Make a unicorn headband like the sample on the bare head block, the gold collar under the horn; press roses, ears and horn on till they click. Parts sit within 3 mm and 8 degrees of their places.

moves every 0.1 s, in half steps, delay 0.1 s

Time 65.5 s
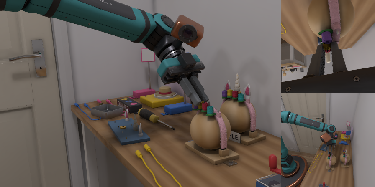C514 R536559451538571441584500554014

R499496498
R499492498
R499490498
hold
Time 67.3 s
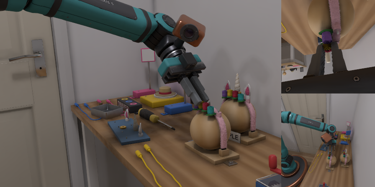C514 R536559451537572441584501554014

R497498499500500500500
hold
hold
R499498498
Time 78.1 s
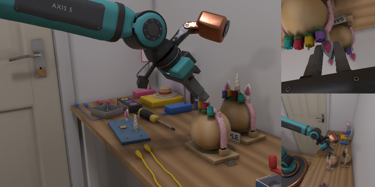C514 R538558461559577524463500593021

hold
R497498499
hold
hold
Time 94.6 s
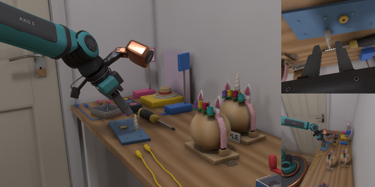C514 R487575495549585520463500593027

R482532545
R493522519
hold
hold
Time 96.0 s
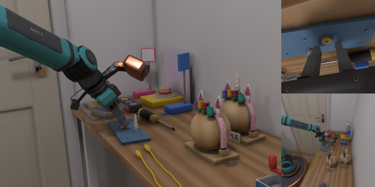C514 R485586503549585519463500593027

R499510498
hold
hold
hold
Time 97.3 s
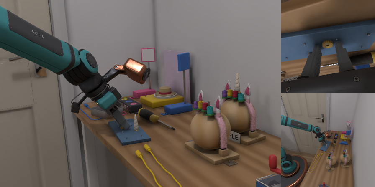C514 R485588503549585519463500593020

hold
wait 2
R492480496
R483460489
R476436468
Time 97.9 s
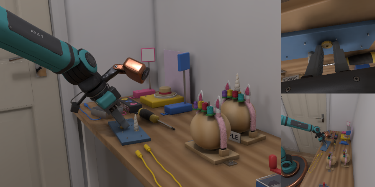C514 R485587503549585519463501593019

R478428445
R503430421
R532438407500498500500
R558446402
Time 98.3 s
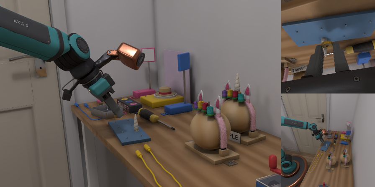C514 R483575492549585519463500593019

R569450404
R579454409
R586456417500500500500
R594458424
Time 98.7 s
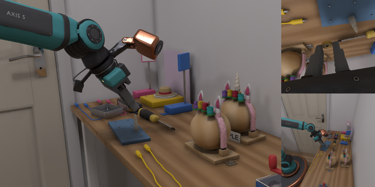C514 R496566475549585520462500592019

R601458431499498498500
R605462438
R611462443
R612464448
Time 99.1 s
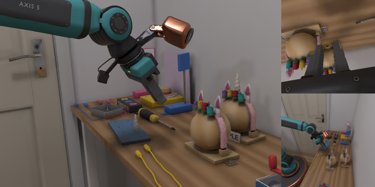C514 R514559463548585521461500592019

R613464449
R608466453501500497500
R598470457
R570492468
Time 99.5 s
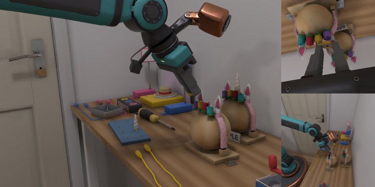C514 R534553455548585521461500592019

R540514481
R514518493
hold
hold
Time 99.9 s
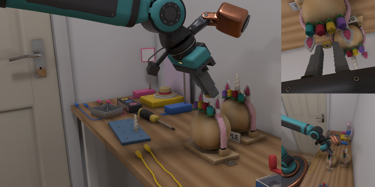C514 R542555452549585521461500592019

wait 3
R497500502
R496504505500498500500
R496506505
R497506502
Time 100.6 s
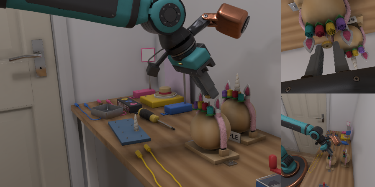C514 R542555452549585521461500592019

R497506499
R497506499
R497506499
R497506499
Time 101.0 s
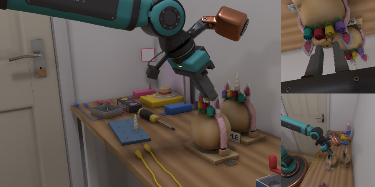C514 R541557452549585521460500592019

R497504499
R499504498
hold
hold
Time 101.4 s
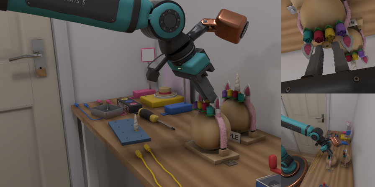C514 R541558452549585521460500592019

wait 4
R498496501
hold
hold
R497498499
hold
hold
R497500499
R497504499
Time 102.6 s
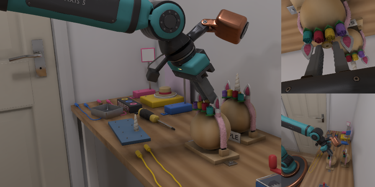C514 R541558452549585521460500592019

R497506499
R500506500
hold
hold
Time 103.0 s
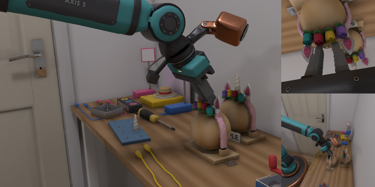C514 R541560452549585521460500592019

R497498499
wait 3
R497498499500500500510
R497498499500500500505
hold
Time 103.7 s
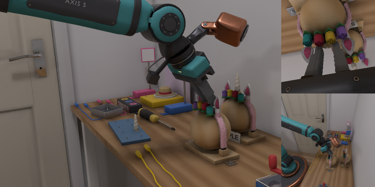C514 R541560452549585521460500592025

hold
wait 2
R493478497
R486458497
R475440509502502496500
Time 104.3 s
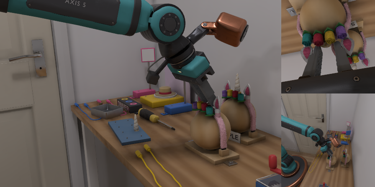C514 R541559452549585521460500592024

R463444527503502493500
R442470553503502491500
R425500571503502491500
R415524582503502491500
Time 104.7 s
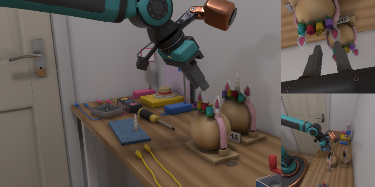C514 R535550457552583522461500592024

R412530584503502491500
R412534584505500489500
R411534583506500491500
R411536583504500492500
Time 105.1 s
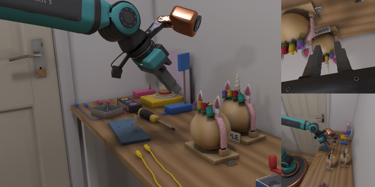C514 R518556473558578523462501593024

R412536584504502492500
R414538583504502492500
R418544578506502491500
R435560562504500492500
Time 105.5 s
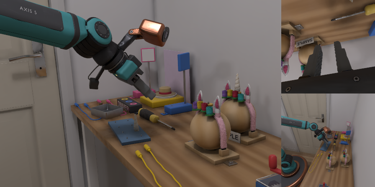C514 R504562487562575524464501593024

R455574541504500492500
R477574520
R490558507
R496532501
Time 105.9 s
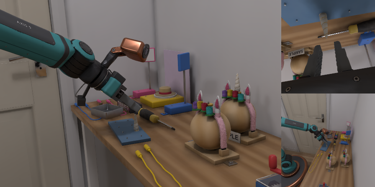C514 R494574496566571525464500593024

R499514498
hold
hold
hold
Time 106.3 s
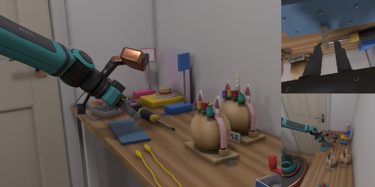C514 R494579496566571525464500593024

R499504498
R501514497
R501524497
R501528497
R498526497
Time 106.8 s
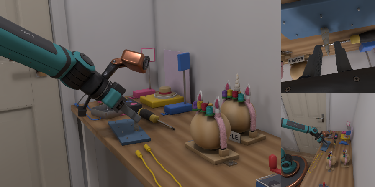C514 R495581496566571525464500593024

R499522498
R497516499
R499510498
R499504498
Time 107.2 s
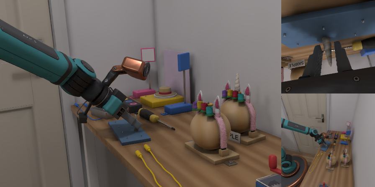C514 R494586496566571525464500593024

hold
hold
hold
R499498498500500500476
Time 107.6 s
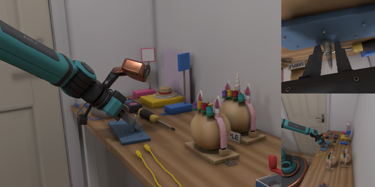C514 R495587496566571525464500593024

hold
hold
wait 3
R499480491
R503462479
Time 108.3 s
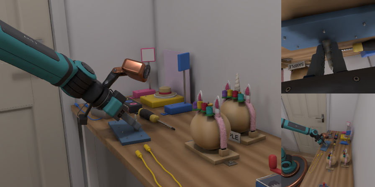C514 R495587496566571525464500593014

R510446453500498500500
R518442429
R523438408
R529436402
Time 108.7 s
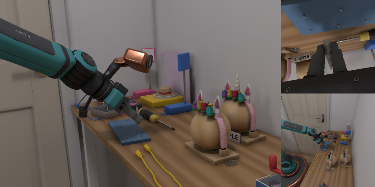C514 R497578487565571526463500593014

R538436405499500498500
R551436411
R565440421499498498500
R578442429
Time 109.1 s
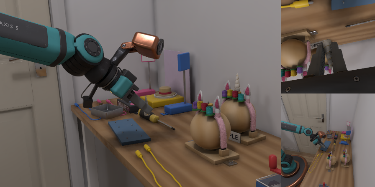C514 R505567470565571526462500593014

R588444442
R596446449
R601450453499500498500
R600450456
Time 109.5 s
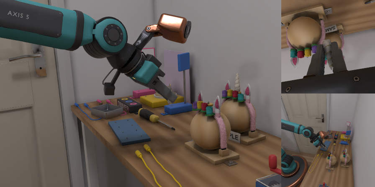C514 R521557460565571527462500592014

R597454458499498498500
R587460464
R562484474
R533508485
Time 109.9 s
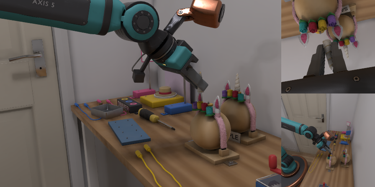C514 R538549453565571528460500592014

R510516493
hold
hold
hold
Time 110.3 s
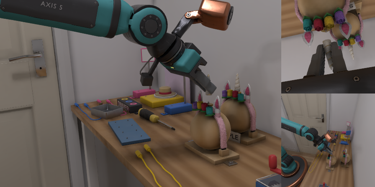C514 R541552451565571527461501592014

R497504502
R497508502498500501500
R497512502
R498512501
R497514499
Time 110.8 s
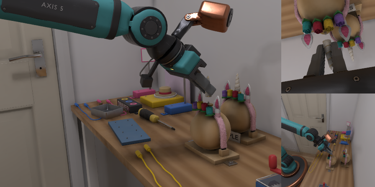C514 R541553452565571527461501592014

R497512499
R497510499
R499506498
R499504498
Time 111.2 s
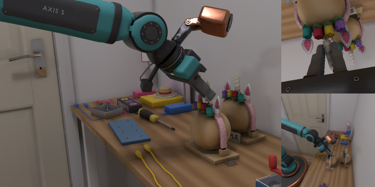C514 R541556452565571527461501592014

R499504498
hold
hold
hold
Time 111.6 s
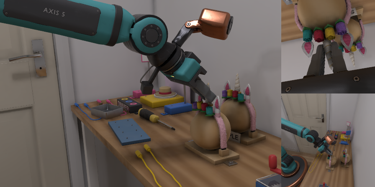C514 R541557452565571527461501592014

R500500500
R503502501
R504504502
R501504502
R498506501
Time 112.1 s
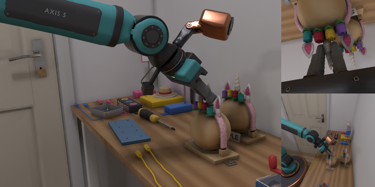C514 R541557452565571527461501592014

hold
hold
R500502500
R500500500
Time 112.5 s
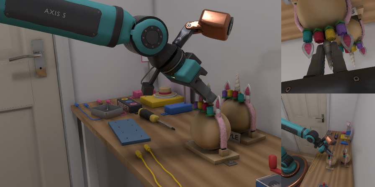C514 R541557452565571527461501592014

R500496500
R497492499
R497490499
R497490499
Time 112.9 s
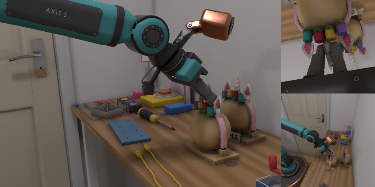C514 R541557452565571527461501592014

hold
hold
hold
R497500499499500503500
R497502499498500504500
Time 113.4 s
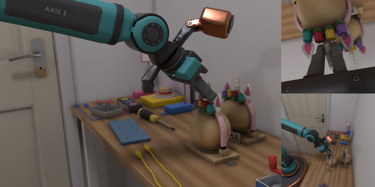C514 R541556452565571527461501592014

R497506499
R499506498499500503500
hold
hold
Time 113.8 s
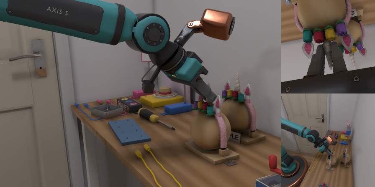C514 R541557452563573526461501592014

hold
R497500499500500500510
R497500499500500500509
hold
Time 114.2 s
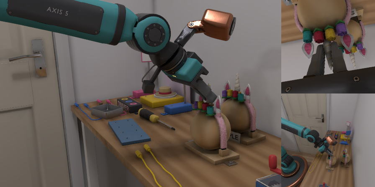C514 R541557452563573527461501592023

hold
hold
hold
R491480497
R481466496500504500500
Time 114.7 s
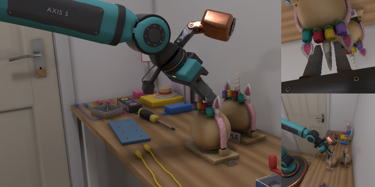C514 R541558452563573526461501592023

R463462498499514503500
R449474503499524506500
R440484506499534506500
R435486507499538506500
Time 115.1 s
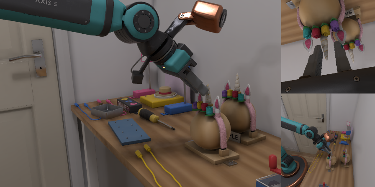C514 R535552452564574520470500595023

R433486508499540506500
R433486508500540507500
R435488510500538507500
R441490508500536507500
